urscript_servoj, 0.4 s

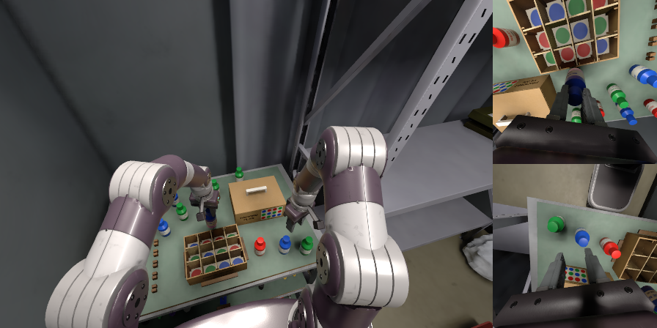R joints 18 13 35 108 0 24 -39, 365 -290 201, 0 0 -100, -36 93 0, 38. L joints -23 39 20 80 0 35 1, 504 3 191, 10 -4 -99, 38 92 0, 26. Torso joints 798. Base. Camera 23 -22 879, 70 -18 -69, -25 -97 0
servoj([0.3174, 0.2238, 0.6060, 1.8861, -0.0074, 0.4222, -0.6807]) # right
rq_move(153) # right
servoj([-0.3977, 0.6761, 0.3524, 1.4047, -0.0063, 0.6036, 0.0127]) # left
rq_move(185) # left
set_torso([0.798])
set_base([0.000, 0.000, 0.0000])

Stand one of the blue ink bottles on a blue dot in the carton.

servoj([0.3168, 0.2243, 0.6060, 1.8855, -0.0078, 0.4214, -0.6799]) # right
servoj([-0.5094, 0.4337, 0.4786, 1.7055, 0.0125, 0.4279, -0.0091]) # left
rq_move(198) # left
